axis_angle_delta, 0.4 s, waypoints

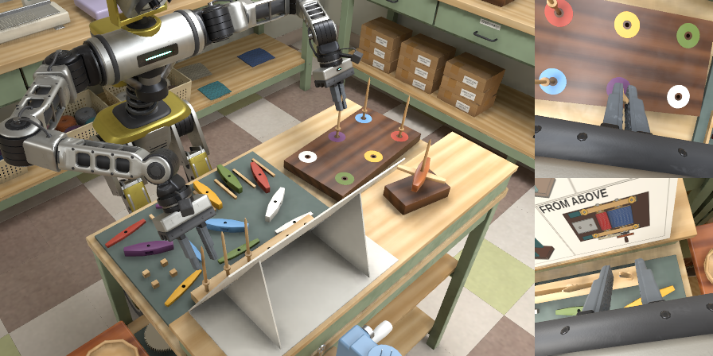R 624 -212 142, 56 3 -83, 5 -100 0, 30. L 403 395 144, 41 2 -91, 4 -100 0, 5. Base. Camera 1229 -530 964, -58 46 -67, 62 78 0

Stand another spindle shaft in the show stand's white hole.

right position: 0.0 0.0 -0.1; rotation: 0.11 0.72 0.68 0.9; gripper: 0.0
left position: 0.0 0.0 -0.1; gripper: 3.4
base: 0.0 0.0 0.0
